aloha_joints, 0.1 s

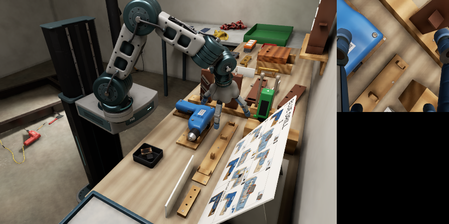R joints 34 -63 22 107 -30 40 42, 485 220 115, -7 40 -91, 99 14 -2, 160, tips 0 -94 158, 94 0 157, 0 94 157, -93 0 157. Torso joints 575. Base. Camera 803 -538 624, -53 65 -55, 79 61 -3
[0.600, -1.100, 0.376, 1.863, -0.522, 0.690, 0.741, 1.00, 0.000, -0.094, 0.158, 0.094, 0.000, 0.157, 0.000, 0.094, 0.157, -0.093, 0.000, 0.157, 0.575, 0.000, 0.000, 0.000]

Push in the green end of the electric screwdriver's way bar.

[0.585, -1.070, 0.402, 1.826, -0.533, 0.705, 0.738, 1.00, 0.000, -0.094, 0.158, 0.093, 0.000, 0.157, 0.000, 0.093, 0.157, -0.094, 0.000, 0.157, 0.575, 0.000, 0.000, 0.000]
